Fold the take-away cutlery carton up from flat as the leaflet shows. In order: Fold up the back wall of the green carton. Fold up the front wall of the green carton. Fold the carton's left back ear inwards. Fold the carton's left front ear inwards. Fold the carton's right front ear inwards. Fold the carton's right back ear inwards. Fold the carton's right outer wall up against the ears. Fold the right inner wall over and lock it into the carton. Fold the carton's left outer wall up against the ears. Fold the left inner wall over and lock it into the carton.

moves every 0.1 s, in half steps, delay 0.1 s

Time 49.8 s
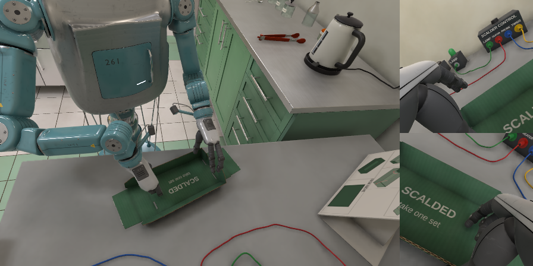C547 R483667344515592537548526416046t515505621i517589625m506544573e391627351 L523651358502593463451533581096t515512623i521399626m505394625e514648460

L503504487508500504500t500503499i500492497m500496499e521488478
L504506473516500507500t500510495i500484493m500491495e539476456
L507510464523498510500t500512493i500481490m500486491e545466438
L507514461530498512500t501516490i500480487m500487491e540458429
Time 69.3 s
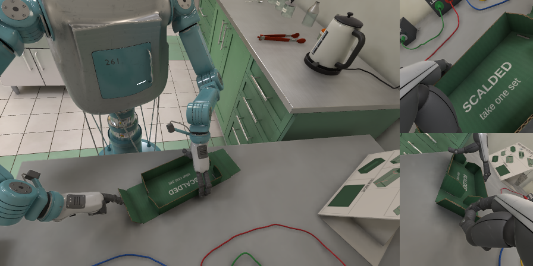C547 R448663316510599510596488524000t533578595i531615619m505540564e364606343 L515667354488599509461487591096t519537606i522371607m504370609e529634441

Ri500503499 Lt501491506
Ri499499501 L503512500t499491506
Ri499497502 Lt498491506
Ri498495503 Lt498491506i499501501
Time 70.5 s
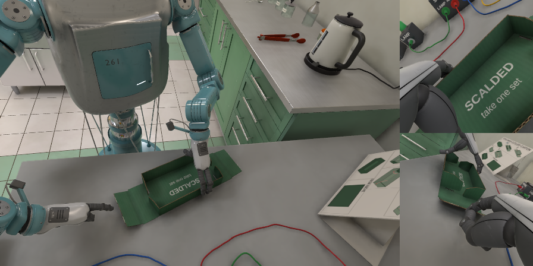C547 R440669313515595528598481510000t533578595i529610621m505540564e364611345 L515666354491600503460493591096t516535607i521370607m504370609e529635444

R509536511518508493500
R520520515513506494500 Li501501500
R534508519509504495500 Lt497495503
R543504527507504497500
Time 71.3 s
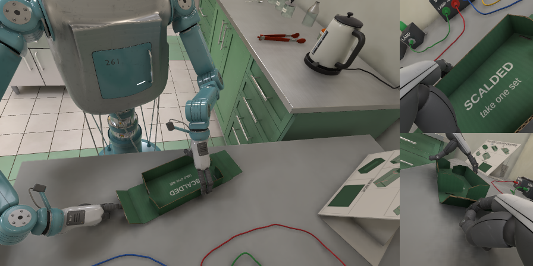C547 R450676322524588540597474499000t533578595i529610621m505540564e369617347 L515666354491600503460494591096t514536607i521370606m504370609e529635444

R511480504 Li500501502
R512474506i500501500 Lt499496503
R515470509
R519468511 Lt500496504i500503503
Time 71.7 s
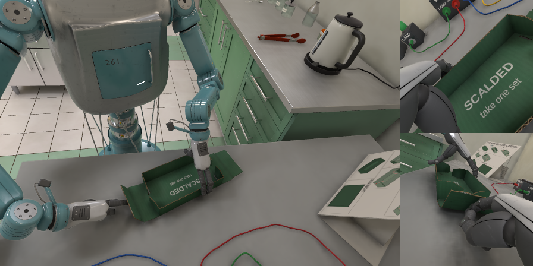C547 R453671323524588540597474499000t533578595i528608622m505540564e368615346 L516666354491600503460494591096t514536606i521368606m504370609e529635444

R527468514i501503499 Li501503503
R535468518 Li501504503
R538474518494496502500i501504499
R538478515489490506500i501503499 Li500505502
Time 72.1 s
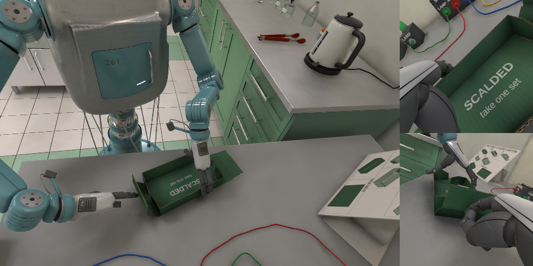C547 R459664326524589540597474499000t533578595i528609622m505540564e369613345 L516666354491600503460494591096t515536607i521369607m504370609e529635444

R526486510489490506500i501503499 Lt500495503
R513494503
L500510500
Li500503502
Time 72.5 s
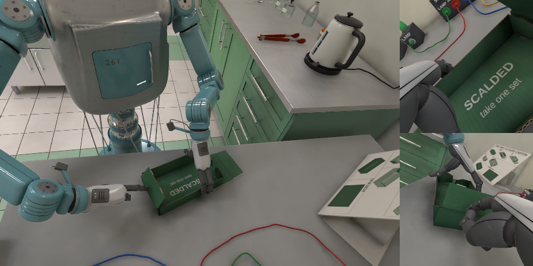C547 R463662328519591536597477506000t533578595i529611621m505540564e371612343 L516666354491600503460494591096t515537606i521371607m504370609e529635444

hold
Ri499499500
Rt500490511i497498501m500500501
Rt496467526i492497502m501501504 Li500502502
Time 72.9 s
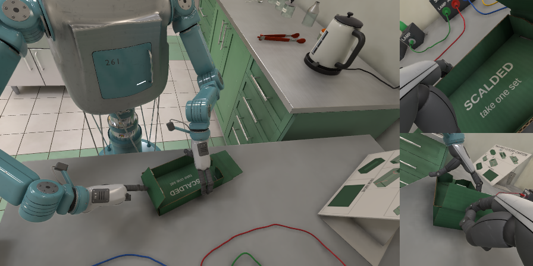C547 R463662328519591536597477506000t533577596i529611621m505540564e371612343 L516666354491600503460494591096t515537606i521371607m504370609e529635444

Rt489432531i489496502m501501505
Rt485427520i491496502m501503508
Rt486439505m500502505
Rt491465496i498498501m500502505
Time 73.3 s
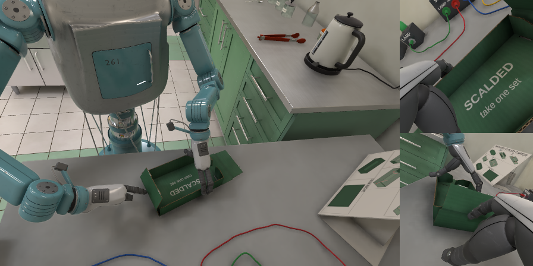C547 R463662328520591536597477506055t520504627i518607624m506542572e371612343 L516666354491600503460494591096t515537606i521370607m504370609e529635444

Ri497499500
Ri496499500m500501502
Ri496499500 Li500503503
hold
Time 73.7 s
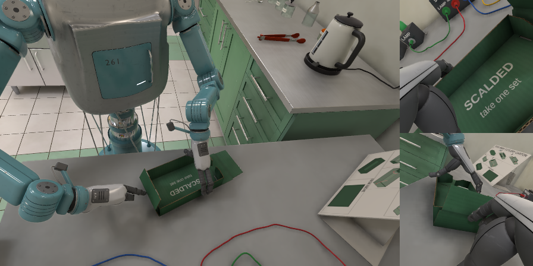C547 R463662328520591536597477506071t516488623i515605624m506543574e371612343 L516666354491600503460494591096t515537606i521370607m504370609e529635444

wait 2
Ri499501500
hold
Li500504502
Ri500501499
Ri500502499
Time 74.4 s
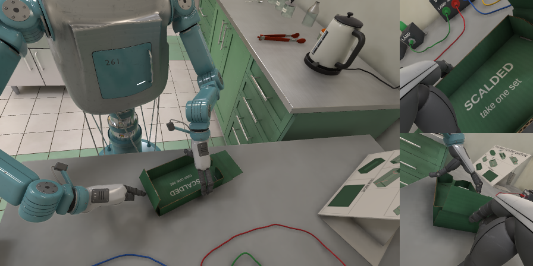C547 R463662328520591536597477506071t516488623i514604624m506544575e371612343 L516666354491600503460494591096t515537606i521370607m504370609e529635444

hold
hold
Ri501504499
hold
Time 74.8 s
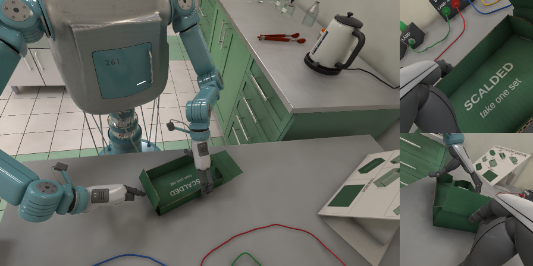C547 R463662328520591536597477506071t516488623i514603624m506544575e371612343 L516666354491600503460494591096t515537606i521370607m504370609e529635444

Ri501504498
Ri500503499 Li501503502
hold
hold
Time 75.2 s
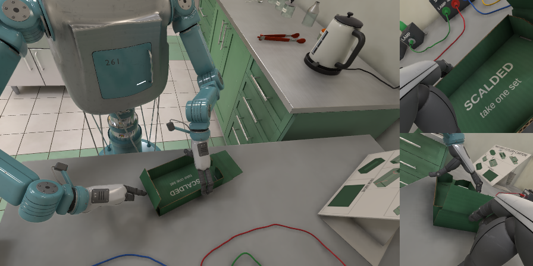C547 R463662328520591536597477506072t516488623i516606624m506544575e371612343 L516666354491600503460494591096t515537606i521371607m504370609e529635444

hold
hold
Ri500499500
hold
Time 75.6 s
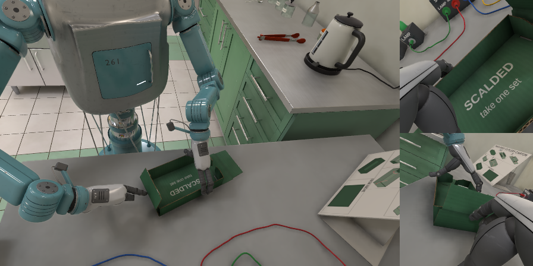C547 R463662328519591536597477506073t516488623i516608623m506544575e371612343 L516666354491600503460494591096t515537606i521371607m504370609e529635444

hold
Ri500499501
hold
Ri500498501
Li500502502
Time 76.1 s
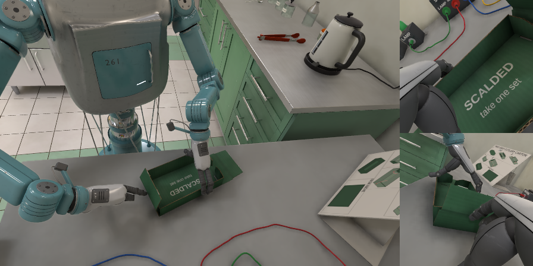C547 R463662328520591536597477506072t516488623i516607623m506544575e371612343 L516666354491600503460494591096t515537606i521371607m504370609e529635444

R499502498t499506502i499491503
R480498488496498501500t500513501i500487502 L501506502492500496500
R455496472492494499500t500516501 L503500500485500494500
R438492465487492497500t500512500i500489500e466482502 L503500500487500493500t500494504
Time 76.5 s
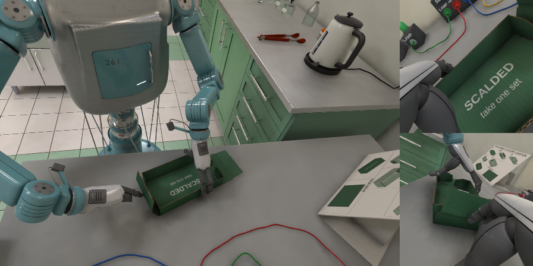C547 R458661325519592533597477508055t515499625i515595626m506544575e368611344 L516666354492600499460498591096t515537606i522370607m504370609e529636445

R439490462486492496500t500510500i500490500e467478501 L503504500492500496500
R459494471489492496500t500512500i500488500e480486501
R486498486493494498500t500513500i500488500e496498501
R502502496494494499500t500511500i500489500 Li499502501
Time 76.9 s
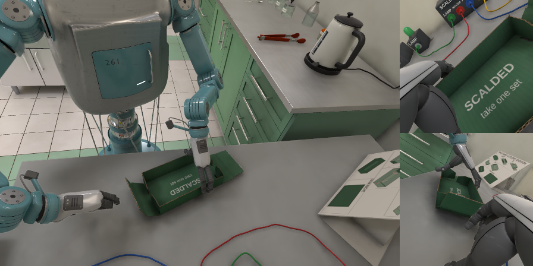C547 R450660319521594527596475515035t515513625i515582626m506544575e364608344 L516665354493600497460500592096t515536606i522371608m504370609e530636446

R506502501496494498500t500509500i500490500 Lt500496504
R508502501495496497500t501505499i501492499m500500499 Li499501501
R511502501495496497500t500497500i500499500m500500499
R511502501495494497500t500501500i500498500m501500500 Lt500495503
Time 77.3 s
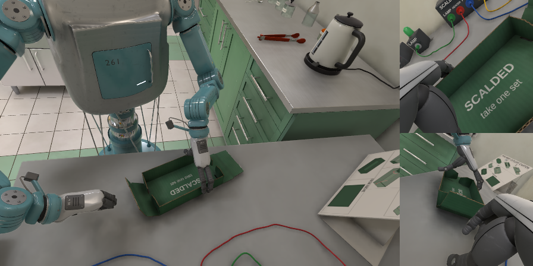C547 R451660320521595524595474519023t516520624i516572625m506544574e365609344 L516665354493600497460500592096t515536607i521370607m504370609e530636446

R508502501495494497500t500510498i501490498m500500499 Lt500496503
R507502499495494497500t500501500i500499500m500500501
R508502501493494495500t500503500i500498500 Lt500496503i499502501
R510502500493494495500t500497501i499505501m500500501
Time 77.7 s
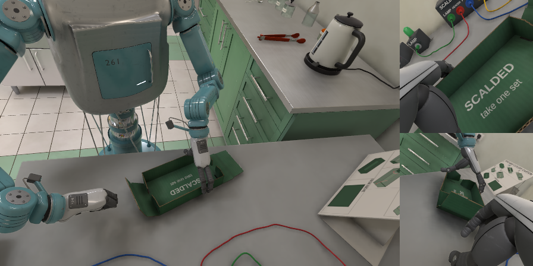C547 R453661320523595521593472525019t515523624i516570625m506543574e366610344 L516665354493600497460500592096t516536607i521370607m504370609e530636446

R510504500493494495500 Li500501500
R510504500495494497500t500499500 Lt499496502
R510504502495494497500
R508502501493494495500
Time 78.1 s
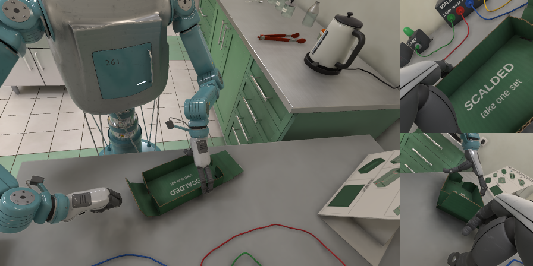C547 R455661320525595518591470530021t515522624i515572625m506543574e368611344 L516665354493600497460500592096t516537606i521370607m504370609e530636446

R508504501493494495500
R508504501495494497500 Lt499495504
R508502501495494497500
R507502499496494495500 Li499501501
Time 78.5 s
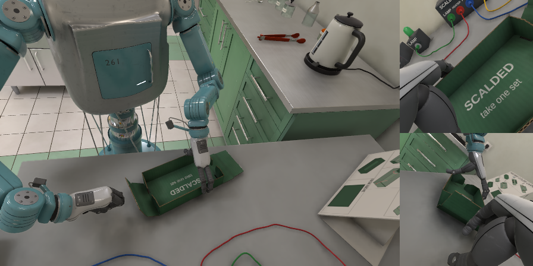C547 R457662320528595515588469535021t515522624i515572625m506543574e369612344 L516665354493600497460500592096t515536606i521370607m504370609e530636446

R507502499496496495500
R508502501497496497500
R511502504497496497500
R526506513499498496500
